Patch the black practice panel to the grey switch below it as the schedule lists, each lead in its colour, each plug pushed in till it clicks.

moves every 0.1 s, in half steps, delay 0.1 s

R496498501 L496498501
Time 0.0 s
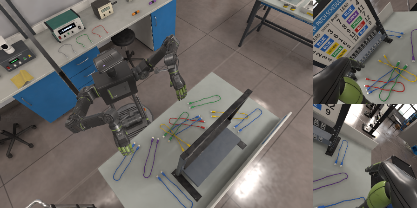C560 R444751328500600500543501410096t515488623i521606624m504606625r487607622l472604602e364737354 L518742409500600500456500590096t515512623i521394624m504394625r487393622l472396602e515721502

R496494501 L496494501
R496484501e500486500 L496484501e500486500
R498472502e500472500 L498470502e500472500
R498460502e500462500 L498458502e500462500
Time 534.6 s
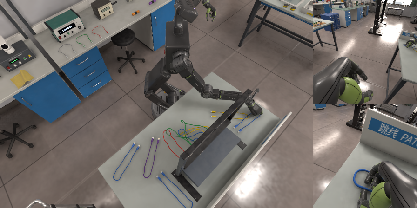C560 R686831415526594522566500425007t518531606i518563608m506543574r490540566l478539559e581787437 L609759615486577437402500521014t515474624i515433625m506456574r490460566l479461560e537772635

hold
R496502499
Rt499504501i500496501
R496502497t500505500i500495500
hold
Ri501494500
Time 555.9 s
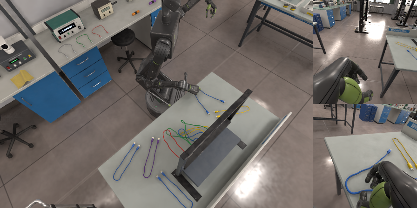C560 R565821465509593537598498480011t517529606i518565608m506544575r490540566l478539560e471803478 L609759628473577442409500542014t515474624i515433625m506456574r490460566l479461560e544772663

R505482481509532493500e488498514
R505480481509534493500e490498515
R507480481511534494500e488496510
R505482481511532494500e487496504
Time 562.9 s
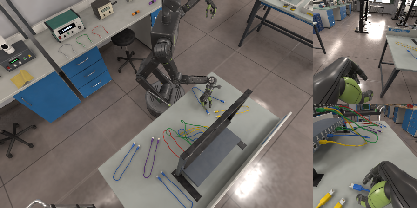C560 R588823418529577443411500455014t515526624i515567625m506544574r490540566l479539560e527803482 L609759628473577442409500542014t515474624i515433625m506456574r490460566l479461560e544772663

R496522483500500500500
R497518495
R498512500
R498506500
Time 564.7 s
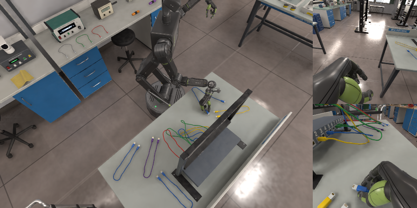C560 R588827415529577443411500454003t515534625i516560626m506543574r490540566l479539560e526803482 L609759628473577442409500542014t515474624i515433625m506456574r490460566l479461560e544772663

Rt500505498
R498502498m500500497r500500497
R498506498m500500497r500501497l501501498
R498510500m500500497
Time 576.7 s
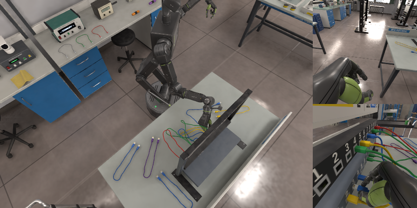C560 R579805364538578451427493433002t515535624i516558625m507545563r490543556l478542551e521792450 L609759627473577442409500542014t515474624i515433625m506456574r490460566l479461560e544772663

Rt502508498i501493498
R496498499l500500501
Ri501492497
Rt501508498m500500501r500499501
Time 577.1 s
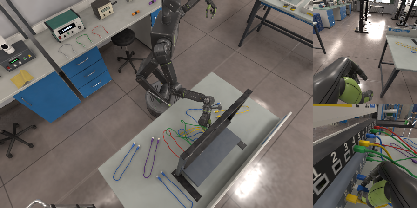C560 R579805364538578451427493433002t515535624i516559625m507545563r490543556l478542551e521793450 L609759627473577442409500542014t515474624i515433625m506456574r490460566l479461560e544772663

hold
hold
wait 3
R498498498
R499498496
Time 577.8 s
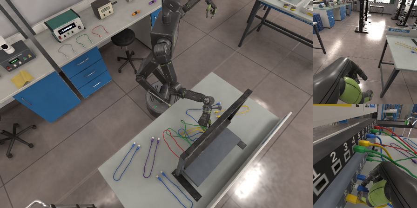C560 R579805364538578451426493433002t515534625i516559625m507545564r490542557l478542551e521793450 L609759627473577442409500542014t515474624i515433625m506456574r490460566l479461560e544772663

R501498494
R503498494
R503498494
hold
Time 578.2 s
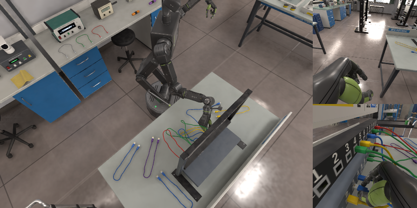C560 R579805363538578451426493433002t515535625i516559625m507545564r490542557l478542551e522792449 L609759627473577442409500542014t515474624i515433625m506456574r490460566l479461560e544772663

Ri501492498l501500500
Rt502510497i502490497m500500499
Rt502512496i502488496r500501499
Rt502514495i502486495
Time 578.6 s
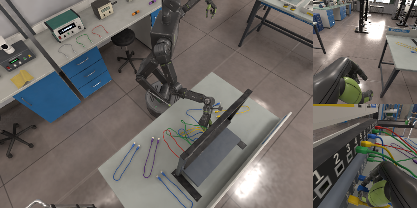C560 R579805363538578451426493433002t515535624i516559625m507545563r490542557l478542551e522792449 L609759628473577442409500542014t515474624i515433625m506456574r490460566l479461560e544772663

R501500496t502515494i503484494
R503500494t502513495i503486495e499494492
R503498494t502511497i502487496
R505498495t502513496i502485495
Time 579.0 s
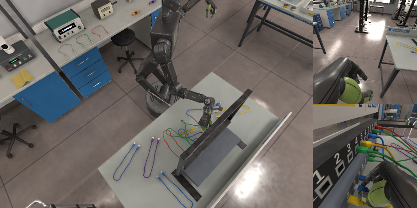C560 R580805362538578451426493433001t515536624i517559625m507545563r490543556l478542551e522791448 L609759628473577442409500542014t515474624i515433625m506456574r490460566l479461560e544772663

Rt502515495i502484494
R503500494t503517494i503482493
hold
hold
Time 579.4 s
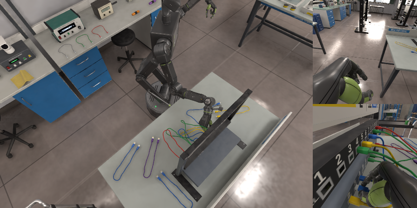C560 R580805362538578451426493433001t514536624i516559625m507544563r490543556l478542551e522791448 L609759628473577442409500542014t515474624i515433625m506456574r490460566l479461560e544772663

R507500495t504520493i504479492
R511500494t506530487i506470485
R515500494t506531485i506468483
R517498494i505467482
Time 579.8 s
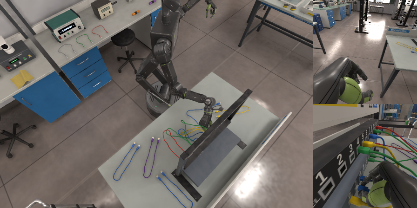C560 R580805361537578451426493433000t514537624i517560626m507544563r490543556l478542551e523790448 L609759628473577442409500543014t515474624i515433625m506456574r490460566l479461560e544772663

R519500493i506467483
R522502491
R524502489
R524502489
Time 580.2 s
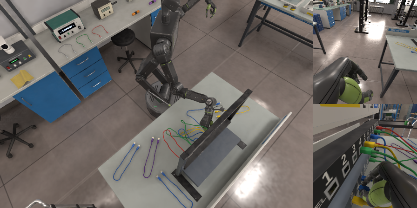C560 R581804361537579450426493434000t513539623i515561626m507545563r490543556l478542551e525789447 L608759628473577442410500543014t515474624i515433625m506456574r490460566l479461560e544772663

R524504487
R524504487
Rt506527486
R519502495
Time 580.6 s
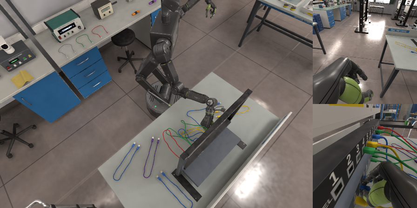C560 R583804360536579450425493434000t511540622i515562626m507545563r490543556l478542551e526788447 L608759628473577442409500543014t515474624i515433625m506456574r490460566l479461560e544772663

hold
hold
R511502496
R503502496
R496500497
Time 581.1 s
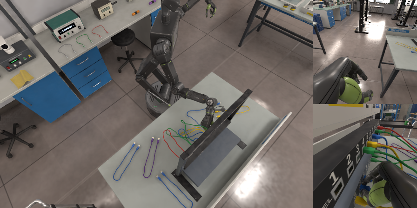C560 R582804360537578450426493433000t512540622i515562626m507544563r490543556l478542551e525789447 L608759628473577442409500542014t515474624i515433625m506456574r490460566l479461560e544772663

R492500499
R494500499
hold
Rt505529486i506466483
hold
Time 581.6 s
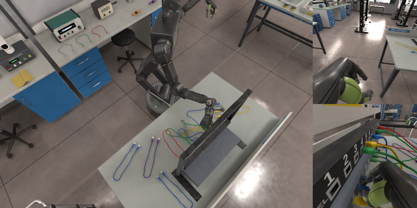C560 R582805360538578450426493433000t513538623i516561626m507544563r490543556l478542551e524790448 L609759628473577442409500542014t515474624i515433625m506456574r490460566l479461560e543772663

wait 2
R496498499
R494500499
Rt505531485i506467484
Rt504530486i506468484
hold
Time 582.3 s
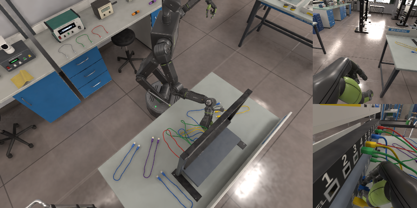C560 R581805360538578451427493433000t513537623i516560626m507544563r490543556l478542551e523790448 L609759628473577442409500542014t515474624i515433625m506456574r490460566l479461560e543772663

Rt504531485
hold
R496500497
Rt502517494i503483494
R496500497t501500500i501500500
Rt501498500i500502500
Rt500496500i499504500
R498500498
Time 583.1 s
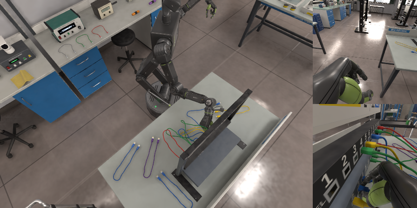C560 R581805360538578451426493433003t513535624i516562626m507544563r490543556l478542551e523790447 L609759628473577442409500542014t515474624i515433625m506456574r490460566l479461560e543772663

hold
hold
Rt500499500
Rt500498500
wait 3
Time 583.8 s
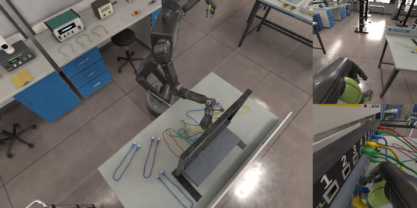C560 R581805360538578451427493433006t513533623i515564626m507544563r490543556l478542551e524790447 L609759627473577442409500542014t515474624i515433625m506456574r490460566l479461560e544772663

R498494502
R493486505t500492500i499505499m500500502r500499502l500499501
R486474514t501491501m500497504r500498506l500500503
R474466524500500498500t502494501i500503500m500499507r500499504l500499504
R460460538503500496500t501498501m500500504r500497504
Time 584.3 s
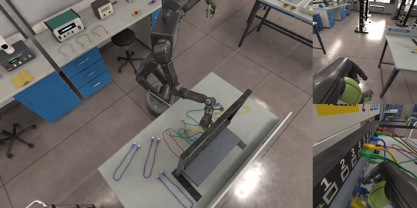C560 R580801362538578451427493432014t514526624i515568625m507543566r490542560l478541553e521791448 L609759627473577442409500542014t515474624i515433625m506456574r490460566l479461560e544772663

R450458551503500494500t501501500m499500504r500498504l501497504
R445460556503500492500i500499500m499499503r500499504l501498503e455526517
R445466556503500492500m500499504r500501503l501499503
R457474542503500494500r500500502
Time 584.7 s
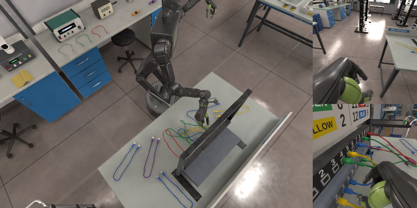C560 R569792373542577452427498432014t515526624i515568626m506542571r490540564l479539558e513797452 L609759628473577442409500542014t515474624i515433625m506456574r490460566l479461560e544772663

R474484526r500500501l500500502
R488494510m500501501l500500501
hold
Rm499501501
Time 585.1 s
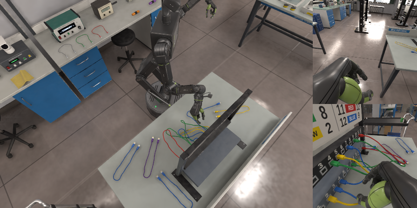C560 R565790379543577453427500432014t515526624i515568626m507542573r490540566l478539560e511798454 L609759628473577442409500542014t515474624i515433625m506456574r490460566l479461560e544772663

R498498500500500498500
R498498500m500501501
R498496500
R501486504500498500500
